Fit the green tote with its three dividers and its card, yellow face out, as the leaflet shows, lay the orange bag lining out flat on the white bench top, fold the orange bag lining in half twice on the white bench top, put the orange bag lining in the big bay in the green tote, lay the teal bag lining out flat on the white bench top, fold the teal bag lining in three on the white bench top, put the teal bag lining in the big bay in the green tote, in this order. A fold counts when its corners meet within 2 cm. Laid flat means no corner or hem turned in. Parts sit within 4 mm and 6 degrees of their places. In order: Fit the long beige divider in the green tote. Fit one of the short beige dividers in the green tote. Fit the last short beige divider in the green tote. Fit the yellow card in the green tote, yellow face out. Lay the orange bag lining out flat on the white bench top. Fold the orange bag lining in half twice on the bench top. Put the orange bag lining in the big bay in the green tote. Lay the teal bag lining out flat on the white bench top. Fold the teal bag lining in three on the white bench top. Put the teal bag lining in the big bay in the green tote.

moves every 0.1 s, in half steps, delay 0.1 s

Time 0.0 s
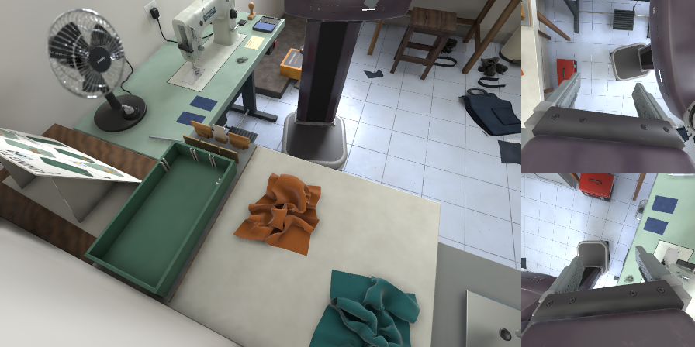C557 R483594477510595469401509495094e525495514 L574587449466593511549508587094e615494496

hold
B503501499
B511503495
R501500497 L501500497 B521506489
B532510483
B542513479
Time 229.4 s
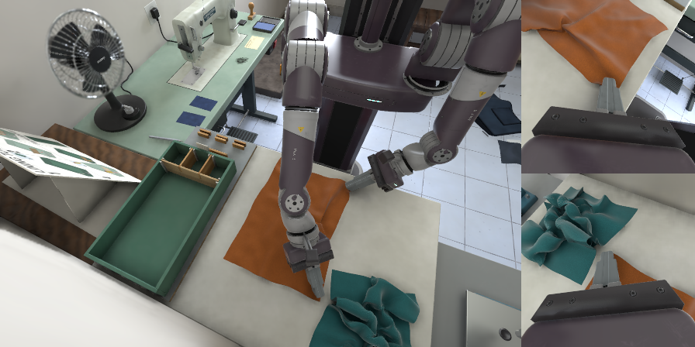C557 R524662270523568430405500468000e518582366 L555661341427568494493501600000e605558370

R482504463
R488504476
hold
hold
hold
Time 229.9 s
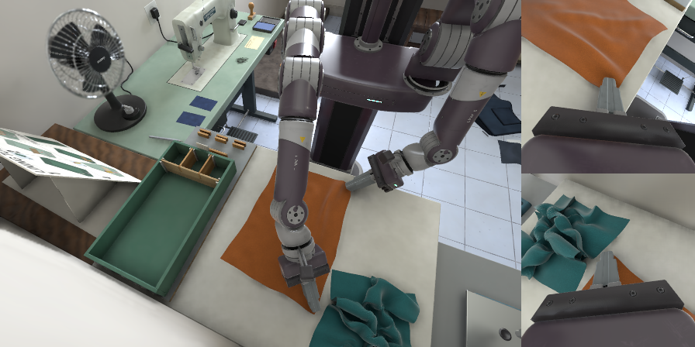C557 R522662265523568430405500468000e517588365 L555661341427568494493501600000e605558370

R495480504 L500486503
R491456511500500500500 L498468501
R480442532501492502500 L495458491500504497500
R466448560504484502500 L491462484500510497500
R452456580504476502500 L485470473500514500500
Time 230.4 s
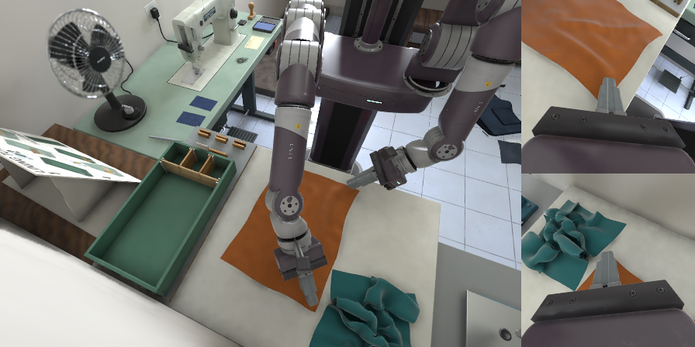C557 R518652271526569432407500464000e514575368 L554654339428570497496500600000e605552372

R442466593507472502500 L483478464500516500500
R439470598508468504500 L482482460500516500500
R442474601508468504515 L480484457500516500515
R450488605508464504500 L471488446500518503500
R457502607508458506520 L462492436501522504533
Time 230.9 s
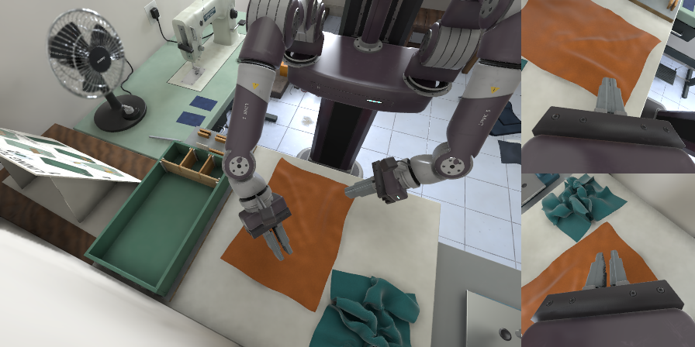C557 R503645296541573445420499440015e501560378 L549650328428569508512500599015e602554362

R462516607508456506500 L454500426500522506500
R466524609508454506518 L450506422500522506518
R468526611508454506500 L447506419501522507500
R470524604508456506500 L451504423501520507500
R481514568507472505500 L470504452500512506500
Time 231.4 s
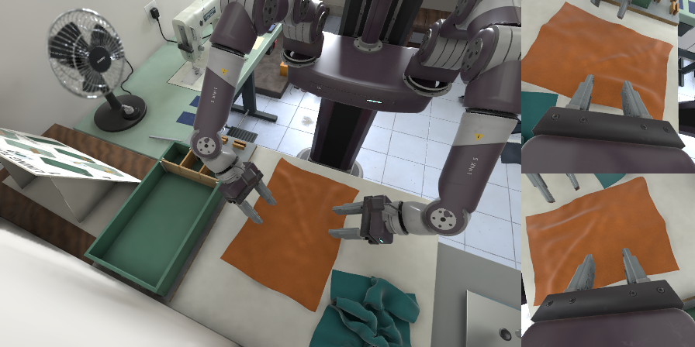C557 R494651323553578467449499414051e491558384 L536651307429565525533499595051e595570344

R495504528
R502498509 L500496500
hold
hold
hold
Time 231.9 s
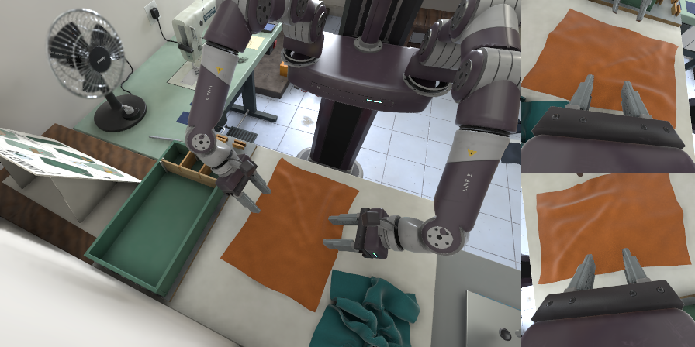C557 R494652327554579471453500412051e490558385 L534651305428565526534500594051e594572343

L500500500
hold
hold
hold
R511526504499504498500 L504524499499516498500
R519552505497506497500 L509546495499528498500
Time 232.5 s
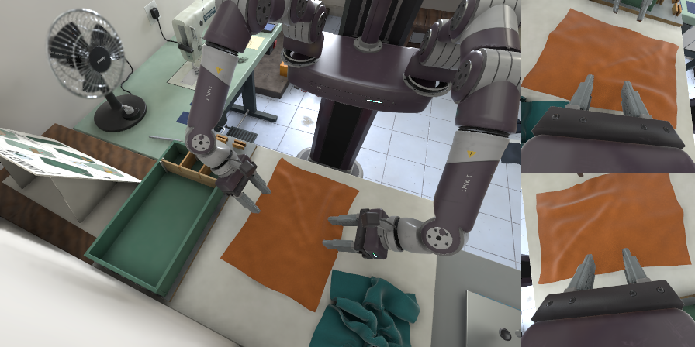C557 R494652326554579471453500412051e490559385 L534651305428565527535500594051e593575341

R515556503499504496500 L509552495499522498500
R504540502499502498500 L504540499
R501522504 L502522506
hold
L500506503
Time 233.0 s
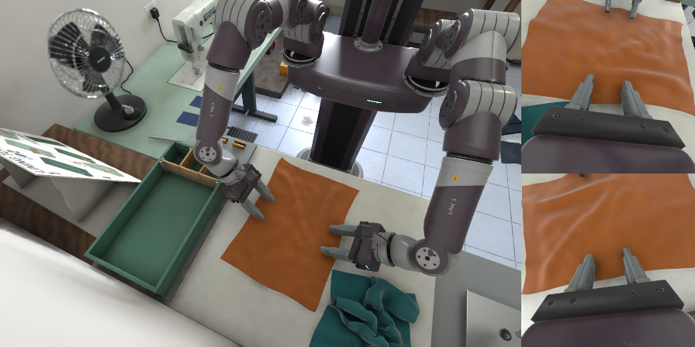C557 R496662327555577468451499413051e489565382 L536661304433565535547501588051e593584338

hold
R501506502503500500490 L498506501500500500490
R501506502502500499500 L500504503
R501506502500500500490 L500504503500500500490
hold
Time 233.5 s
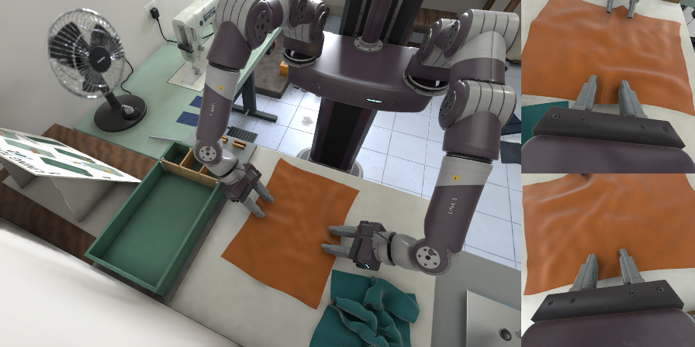C557 R496662327555577468451500413031e489565382 L536661304433565535547501588031e593585338

R503506503501500502490 L498504501499500498490
hold
R501506502502500499490 L500504503500500500490
hold
R503506503501500502494 L501504502499500498494
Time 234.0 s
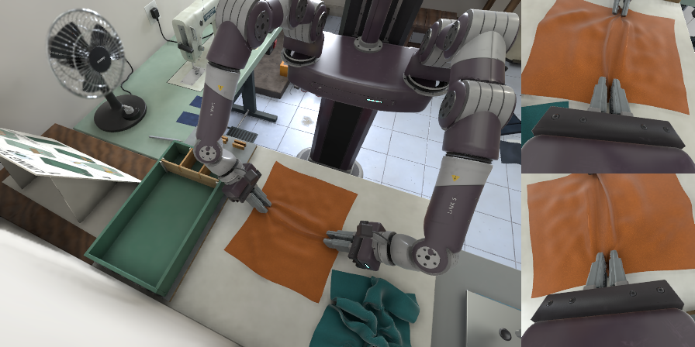C557 R496662327555577468450500413012e489565382 L536661304433565535547501588012e593585338

R501504502501500502494 L500504503499500498494
R503504503500500500500 L501502504
hold
R503502503 L500500503502500499500
hold
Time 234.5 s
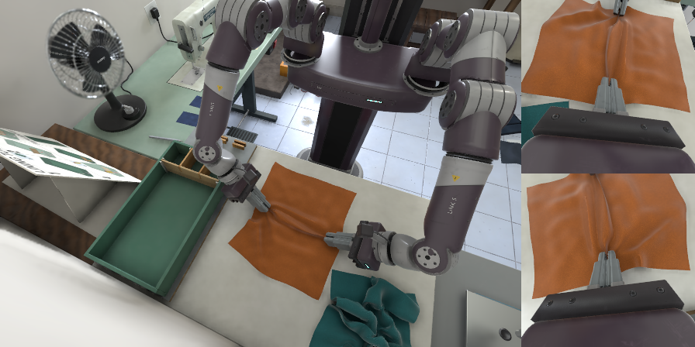C557 R496662327555577468450499413004e489565383 L535661304433565535547501588003e593584338

hold
hold
R503502503503500500517 L503500503500498500518
L503498503
R503500503 L501498502500500500500
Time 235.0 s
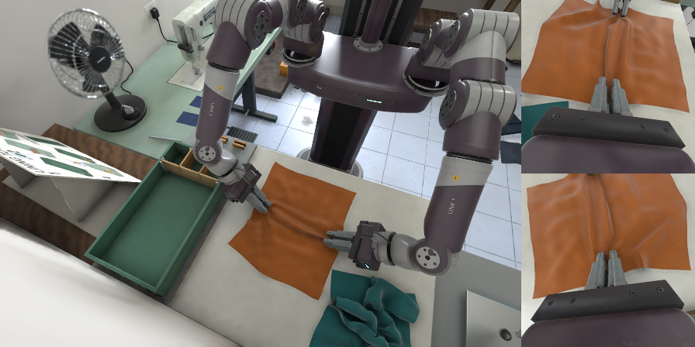C557 R496662327555577468450500413021e489565383 L536661304433565535547500589021e593584338

hold
R501498502 L500496503
L500496503
R503496503 L501496502499500498500
L501496502
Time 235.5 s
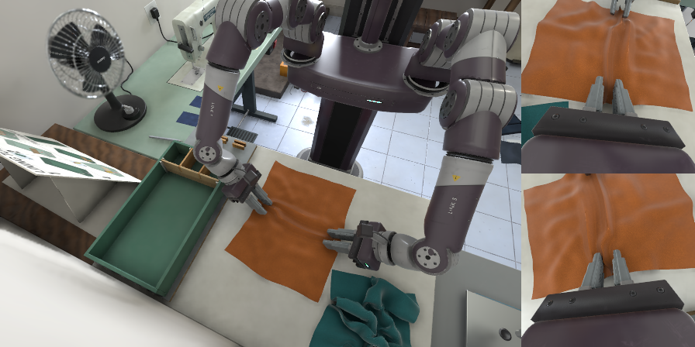C557 R496662327555577469450500413021e489564383 L536660304433565535547500588021e593584338

R500496503
R500496503 L500496503
R501496504 L502496506
R505498506 L506500510
R505504506 L508506509
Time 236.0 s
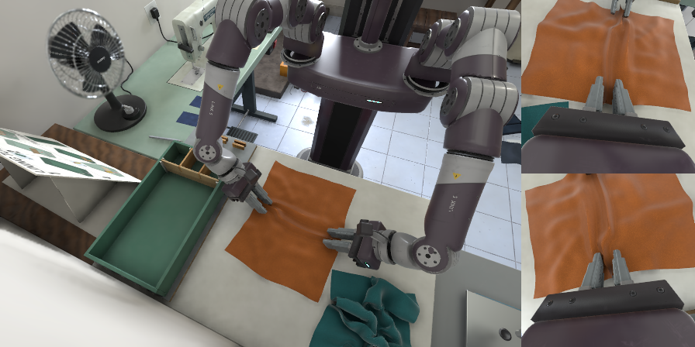C557 R496661327555577469450500413021e489564383 L536660305433566535547500588021e593582338

R504510505 L504508505
R500508503 L501506502
R500506503
R501506502501500502500
L500506503
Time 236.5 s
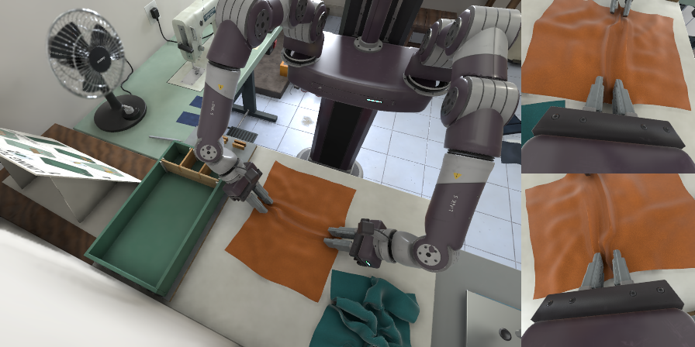C557 R497662328555577468450500413021e489564383 L536661305433565535547501588021e593583338

hold
R500506503500500500492 L500506503500500500492
hold
R501506502500500500492 L500504503500500500495
hold
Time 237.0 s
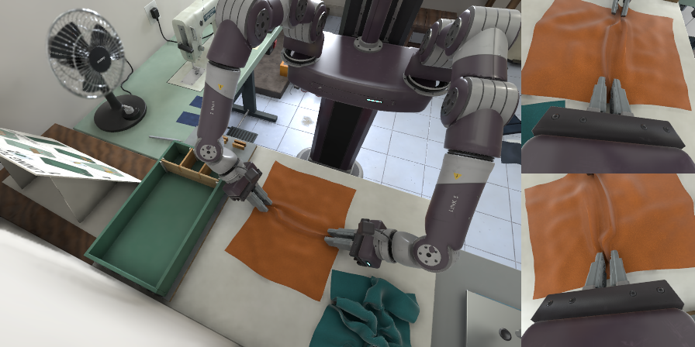C557 R497662328555577468450499413007e489564383 L536661305433565535547501588006e593583338

R501506502501500502495 L500506503500500497495
L500504503
R501504502502500499500 L501502504502500499500
L501502504501500502500
R501502502
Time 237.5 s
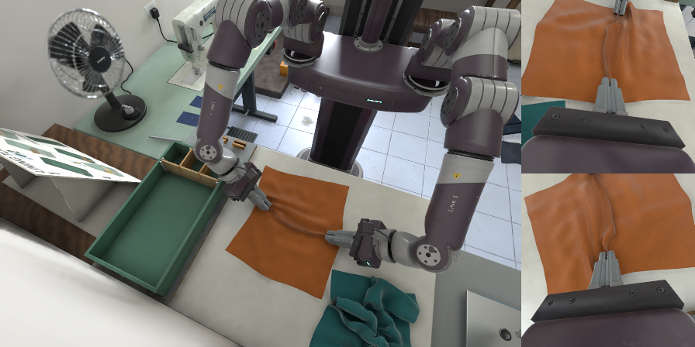C557 R496662328556577468450500413002e489564383 L536661305433565535547501588002e593583338

hold
hold
L500500503499500498524
hold
L500498503
hold
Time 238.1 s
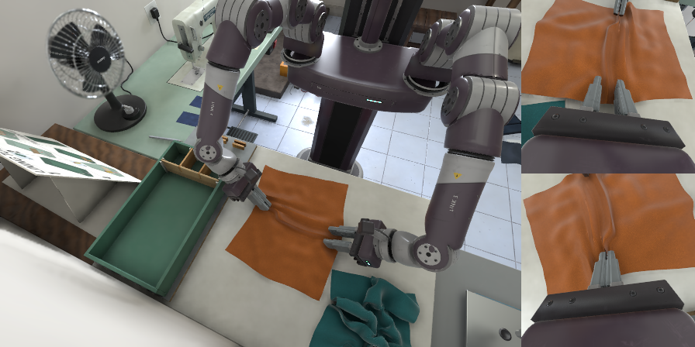C557 R496662328555577468450500413002e489564383 L536661306433565535547501588026e593583339

hold
L501496502
hold
L501496502
L500496500498500501500
hold
